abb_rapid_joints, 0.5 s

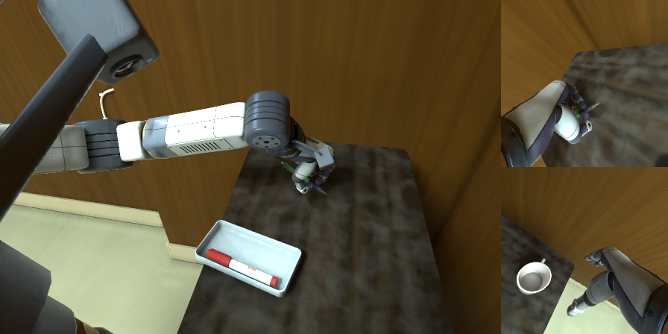R joints 104 1 -81 81 -114 95 -102, 562 113 1117, 0 0 -100, 100 0 0, 96, tips 15 -12 123, 21 106 124, 4 106 125, -13 107 122, -28 104 102. L joints 20 56 -5 89 28 -81 51, 545 586 868, 1 0 -100, -63 -78 0, 0, tips 17 -35 106, 19 -55 108, 6 -45 65, -10 -42 58, -22 -41 52. Torso joints 662. Camera 544 109 1313, -20 74 -64, 97 22 -6
T_ROB_R: MoveAbsJ [103.9,0.9,-80.8,81.4,-114.3,94.6,-102.3], vmax, fine, tool0;
T_ROB_R: g_MoveTo 96.0;
T_ROB_R: Set_thumb [14.9,-12.0,123.1];
T_ROB_R: Set_index [21.1,105.6,124.2];
T_ROB_R: Set_middle [3.9,106.3,125.3];
T_ROB_R: Set_ring [-12.6,106.7,121.6];
T_ROB_R: Set_little [-28.2,104.3,102.2];
T_ROB_L: MoveAbsJ [19.9,56.0,-4.8,88.5,27.7,-81.4,51.2], vmax, fine, tool0;
T_ROB_L: g_MoveTo 0.0;
T_ROB_L: Set_thumb [17.4,-35.2,106.1];
T_ROB_L: Set_index [19.1,-54.8,107.8];
T_ROB_L: Set_middle [6.3,-44.6,64.7];
T_ROB_L: Set_ring [-9.7,-41.5,57.5];
T_ROB_L: Set_little [-21.5,-41.2,52.2];
Set_torso [662.0];

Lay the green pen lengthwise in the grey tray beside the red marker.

T_ROB_L: MoveAbsJ [17.0,53.2,-3.7,103.0,22.5,-96.4,66.5], vmax, fine, tool0;
T_ROB_L: Set_thumb [18.0,-38.5,104.9];
T_ROB_L: Set_index [19.1,-51.4,105.9];
T_ROB_L: Set_middle [6.3,-44.8,64.8];
T_ROB_L: Set_ring [-9.8,-41.7,57.3];
T_ROB_L: Set_little [-21.3,-41.2,52.2];
